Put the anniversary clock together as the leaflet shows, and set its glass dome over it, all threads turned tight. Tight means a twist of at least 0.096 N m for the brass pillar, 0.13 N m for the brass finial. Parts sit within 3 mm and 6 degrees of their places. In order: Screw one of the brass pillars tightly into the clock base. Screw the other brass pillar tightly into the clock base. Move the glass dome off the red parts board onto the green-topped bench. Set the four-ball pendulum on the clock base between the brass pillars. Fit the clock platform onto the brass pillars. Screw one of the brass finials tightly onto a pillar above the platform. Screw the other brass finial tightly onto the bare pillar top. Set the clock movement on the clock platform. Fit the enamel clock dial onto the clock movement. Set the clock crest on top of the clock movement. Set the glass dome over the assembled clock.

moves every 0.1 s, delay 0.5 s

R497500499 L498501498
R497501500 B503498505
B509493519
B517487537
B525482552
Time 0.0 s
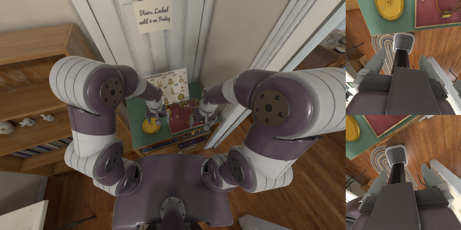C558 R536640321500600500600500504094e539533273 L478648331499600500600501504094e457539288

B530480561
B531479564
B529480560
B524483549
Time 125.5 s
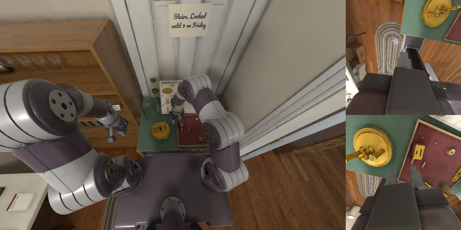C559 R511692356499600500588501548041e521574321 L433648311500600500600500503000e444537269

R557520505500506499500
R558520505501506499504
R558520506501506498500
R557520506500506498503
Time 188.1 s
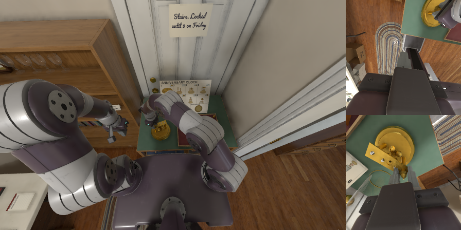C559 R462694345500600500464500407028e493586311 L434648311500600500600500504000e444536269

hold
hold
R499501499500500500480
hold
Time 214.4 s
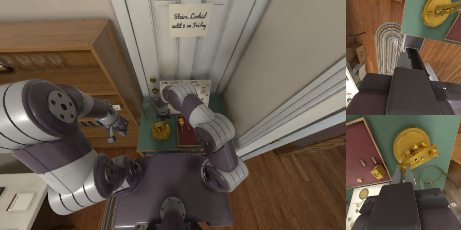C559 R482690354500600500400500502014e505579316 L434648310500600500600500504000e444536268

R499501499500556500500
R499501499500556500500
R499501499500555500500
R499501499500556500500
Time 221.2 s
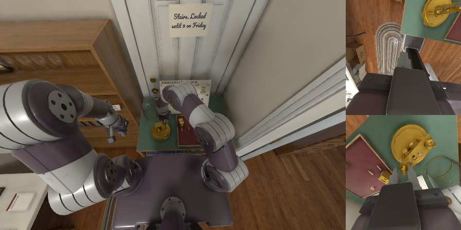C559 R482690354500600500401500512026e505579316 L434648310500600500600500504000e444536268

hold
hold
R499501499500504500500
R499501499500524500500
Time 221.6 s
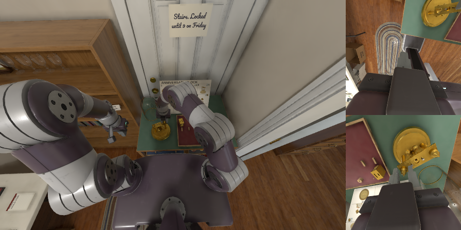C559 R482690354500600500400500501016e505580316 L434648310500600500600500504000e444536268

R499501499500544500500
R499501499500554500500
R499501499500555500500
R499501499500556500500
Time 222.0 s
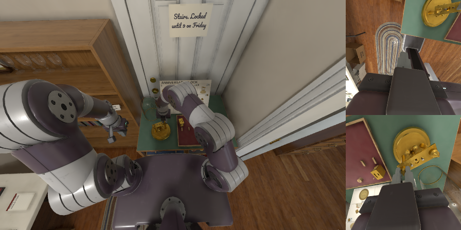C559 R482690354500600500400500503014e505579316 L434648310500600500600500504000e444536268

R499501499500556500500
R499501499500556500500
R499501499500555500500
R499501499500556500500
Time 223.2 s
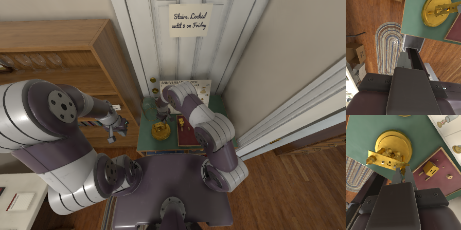C559 R482690354500600500576500566014e505579316 L434648310500600500600500504000e444536268

R499501499500556500500
R499501499500556500500
R499501499501556500500
R499501499501556500500
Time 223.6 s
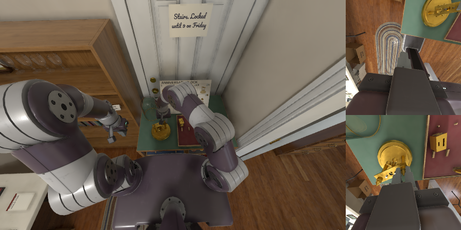C559 R482690354500600500600500499014e505580316 L434648310500600500600500504000e444536268

R499501499501556500500
R499501499500556500500
R499501499500556500500
R499501499501556500500
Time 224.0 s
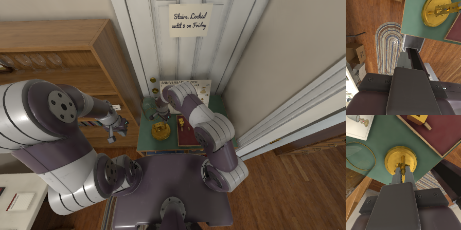C559 R482690354500600499567499426014e505580317 L434648310500600500600500504000e444536268

R499501499501552500500
R499501499500533500500
hold
hold
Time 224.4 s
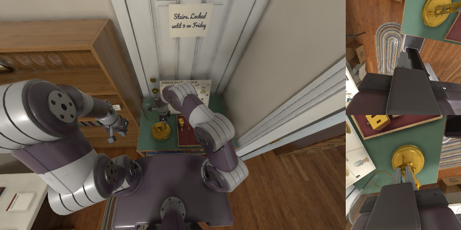C559 R482690354500600499489499401014e505580317 L434648310500600500600500504000e444536268

hold
R499501499500500500513
hold
hold
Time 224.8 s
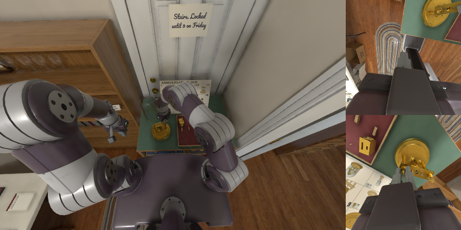C559 R482690354500600500435500424014e505580317 L434648310500600500600500504000e444536268

hold
R498500499500488500500
R498500499500465500500
R498501499501449500500
R499501499501445500500
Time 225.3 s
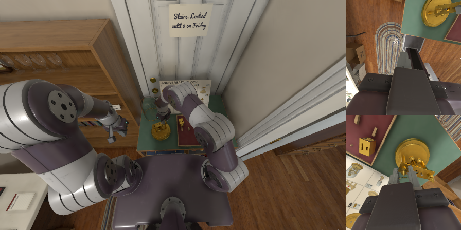C559 R482690354500600500435500424027e505580317 L434648310500600500600500504000e444536268

R499501498500444499500
R499500499500444499500
R498500499500444500500
R498501499500444500500
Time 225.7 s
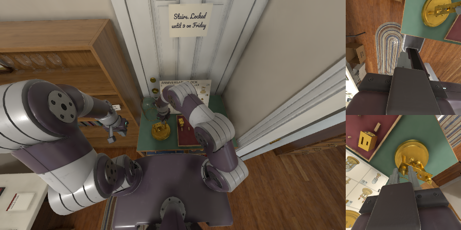C559 R482690354500600499454499411027e505580316 L434648310500600500600500504000e444536268

R499501499500444499500
R499501499500444499500
R499501499500444499500
R499501499500445499500
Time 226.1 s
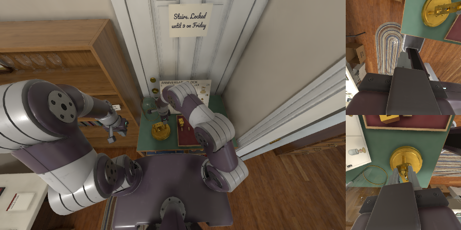C559 R482690354500600500544500410027e505579316 L434648310500600500600500504000e444536268

R498500498499445500500
R498500498499444500500
R499501499500444499500
R499501500501444499500
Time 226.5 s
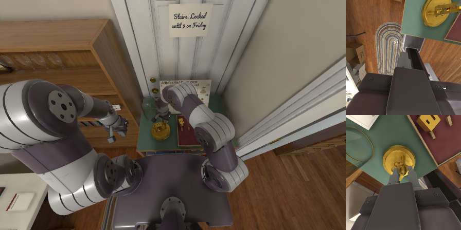C559 R482690354500600500593500463027e505580316 L434648310500600500600500504000e444536268

R498501499500453500500
R499501499500467500500
R499501499500478500500
R499500499500481499500
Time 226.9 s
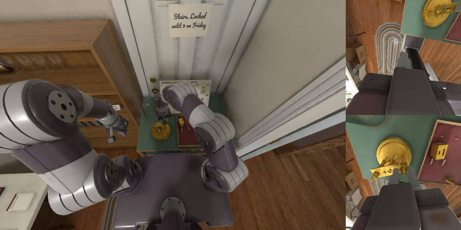C559 R482690354500600500585500552027e505580316 L434648310500600500600500504000e444536268

R498500499500482499500
R498501499500482500500
R499501499500474500500
R499501499500459500500
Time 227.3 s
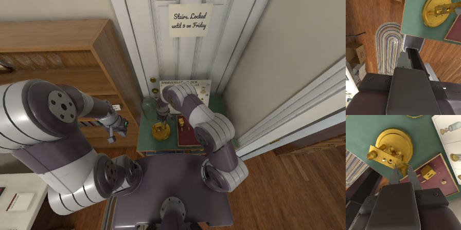C559 R482691354500600500543500590027e505580316 L434648310500600500600500504000e444536268

R499500499500448500500
R499500499500444500500
R498501499501444500500
R498501499501444500500
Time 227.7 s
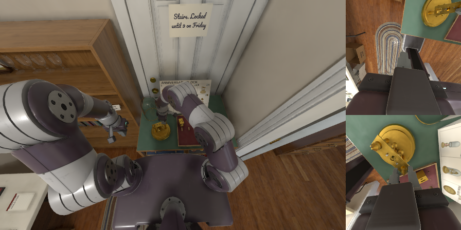C559 R482690354500600500512500599027e505580317 L434648310500600500600500504000e444536268

R499501499500444499500
R499500499500445499500
R498501499500457500500
R498501499500478500500
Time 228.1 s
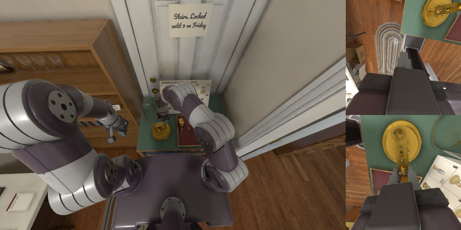C559 R482690354500600500440500580027e505580316 L434648310500600500600500504000e444536268

hold
hold
R499500499500501500481
hold
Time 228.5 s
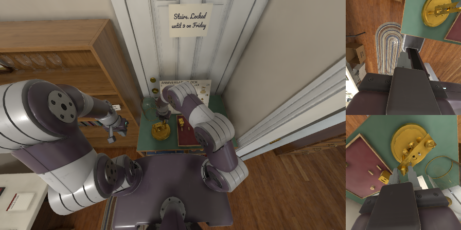C559 R482690354500600500402500520027e505580316 L434648310500600500600500504000e444536268

hold
hold
R499501499500512500500
R499501499500534500500
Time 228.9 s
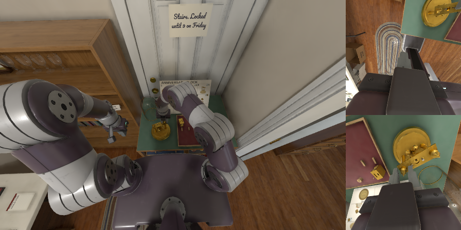C559 R482690354500600500400500501027e505580317 L434648310500600500600500504000e444536268

R499501499500550500500
R499501499500556500500
R499501499500556500500
R499501499500556500500
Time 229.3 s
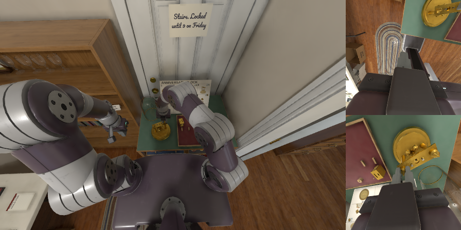C559 R482690354500600500400500501014e505580317 L434648310500600500600500504000e444536268

R499501499500556500500
R499501499500556500500
R499501499500548500500
R499501499500532500500
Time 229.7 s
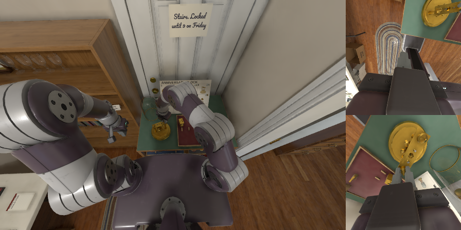C559 R482690354500600500421500561014e505580317 L434648310500600500600500504000e444536268

R499501499500522500500
R499501499500519500500
R499501499500518500500
R499501499500518500500
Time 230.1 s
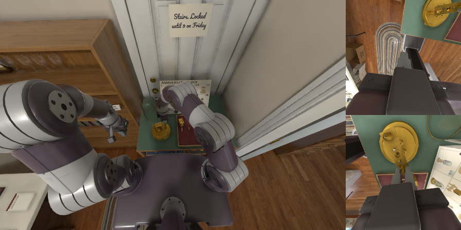C559 R482690354500600500501500600014e505580317 L434648310500600500600500504000e444536268

R499501499500527500500
R499501499500542500500
R499501499500551500500
R499501499500555500500
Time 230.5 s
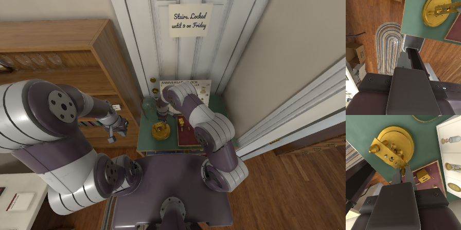C559 R482690354500600500532500595014e505580317 L434648310500600500600500504000e444536268

R499501499500556500500
R499501499500556500500
R499501499500556500500
R499501499500556500500
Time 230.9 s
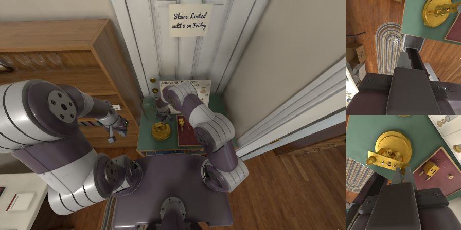C559 R482690354500600500568500573014e505580317 L434648310500600500600500504000e444536268

R499501499500556500500
R499501499500556500500
R499501499500556500500
R499501499501556500500
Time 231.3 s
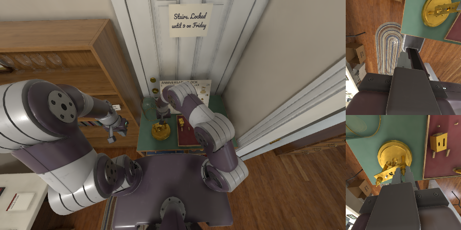C559 R482690354500600500599500489014e505580317 L434648310500600500600500504000e444536268

R499501499501556500500
R499501499500556500500
R499501499500555500500
R499501499500556500500
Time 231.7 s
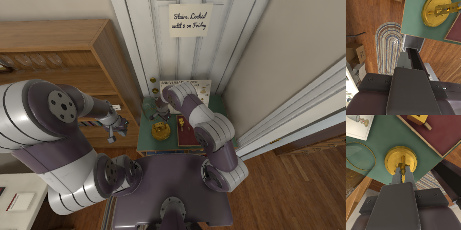C559 R482691354500600500567500426014e505580317 L434648310500600500600500504000e444536268

R499501499500544500500
R499501499501521500500
hold
hold
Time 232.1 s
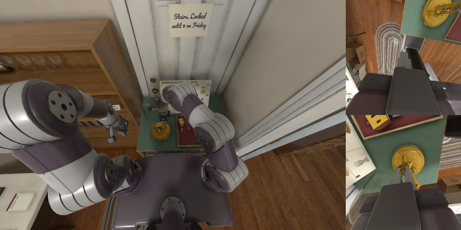C559 R482691354500600500490500401014e505580317 L434648310500600500600500504000e444536268

R499501499500500500513
hold
hold
hold
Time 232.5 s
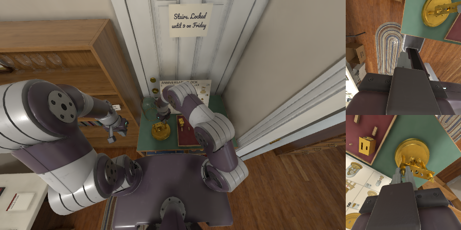C559 R482691354500600500435500424014e505580317 L434648310500600500600500504000e444536268

R498500499500496499500
R498500499500477499500
R498501499500457500500
R498501499500448500500
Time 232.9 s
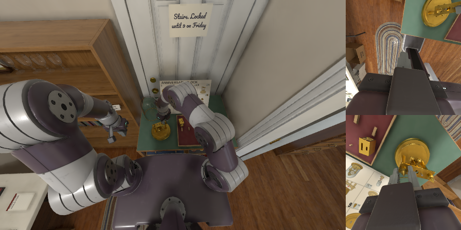C559 R482691354499600500435500424027e505580317 L434648310500600500600500504000e444536268

R499501498500446500500
R499501498500445500500
R499501499500445499500
R499500499500445499500
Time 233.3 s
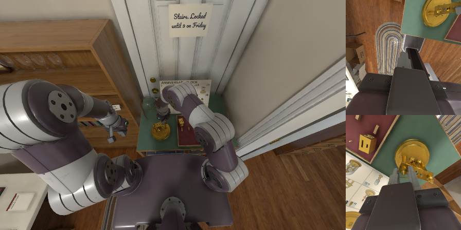C559 R482691354500600500446500416027e505580316 L434648310500600500600500504000e444536268

R498500499500445500500
R498501499500446500500
R499501499500446499500
R499501499500445499500
